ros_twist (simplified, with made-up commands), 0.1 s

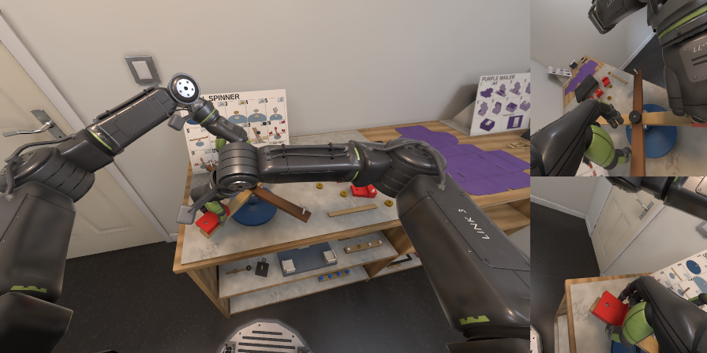R 356 153 130, -3 -3 -100, 49 87 -4, 26, tips 15 18 124, 15 73 125, 6 45 63, -10 43 56, -22 42 51. L 514 116 180, 0 0 -100, 2 100 0, 43, tips 15 -18 125, 24 -75 125, 6 -75 126, -10 -41 65, -22 -39 59. Base. Head 3 44. Camera 106 6 517, 72 4 -69, 5 -100 0

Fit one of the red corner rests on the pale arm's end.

right_twist: {linear: {x: 0.004, y: 0.000, z: -0.035}, angular: {x: 0.00, y: 0.00, z: 0.00}}
right_gripper: {position: 0.010}
right_thumb: {thumb_x: 0.000, thumb_y: 0.000, thumb_z: 0.000}
right_index: {index_x: 0.000, index_y: 0.000, index_z: 0.000}
right_middle: {middle_x: 0.000, middle_y: 0.000, middle_z: 0.000}
right_ring: {ring_x: 0.000, ring_y: 0.000, ring_z: 0.000}
right_little: {little_x: 0.000, little_y: 0.000, little_z: 0.000}
left_twist: {linear: {x: 0.000, y: 0.000, z: 0.000}, angular: {x: 0.00, y: 0.00, z: 0.00}}
left_gripper: {position: 0.043}
left_thumb: {thumb_x: 0.000, thumb_y: 0.000, thumb_z: 0.000}
left_index: {index_x: 0.000, index_y: 0.000, index_z: 0.000}
left_middle: {middle_x: 0.000, middle_y: 0.000, middle_z: 0.000}
left_ring: {ring_x: 0.000, ring_y: 0.000, ring_z: 0.000}
left_little: {little_x: 0.000, little_y: 0.000, little_z: 0.000}
cmd_vel: {linear: {x: 0.000, y: 0.000}, angular: {z: 0.00}}
head: {pan: 0.00, tilt: 0.00}
